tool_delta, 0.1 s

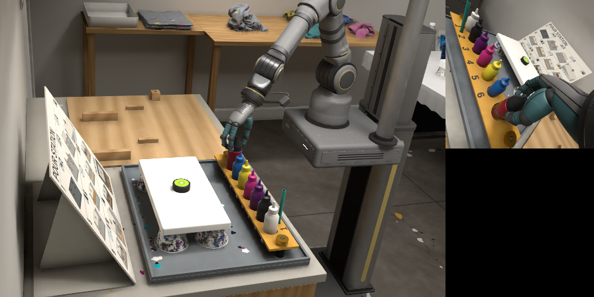R 100 625 1266, -1 100 -3, -71 -2 -71, 38, tips 13 14 104, 18 64 106, 3 64 105. Base. Camera 741, 5 45 89, 100 -10 0

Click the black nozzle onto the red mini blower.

R500500500500500500504t500498500i500503500m501502500 B500500500
